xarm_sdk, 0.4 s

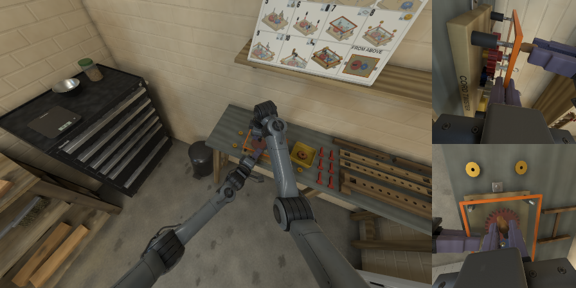R 685 -207 112, 19 -9 -98, 94 -28 20, 18. L 616 -224 64, 76 -65 1, 0 1 100, 6. Base. Head 0 56. Camera 231 0 707, 56 0 -83, 0 -100 0
right.set_servo_cartesian([684.9, -207.3, 111.7, 168.3, 1.6, 73.0])
right.set_gripper_position(166)
left.set_servo_cartesian([615.9, -223.8, 64.1, 89.7, 0.2, 49.5])
left.set_gripper_position(52)
base.move(0.0, 0.0, 0.0)
head.move(-0.1, 56.0)

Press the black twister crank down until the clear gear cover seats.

right.set_servo_cartesian([692.3, -210.0, 111.7, 167.9, 0.5, 66.4])
left.set_servo_cartesian([615.9, -223.8, 65.0, 88.9, 0.2, 49.6])
left.set_gripper_position(0)
base.move(-0.1, 0.0, 0.0)
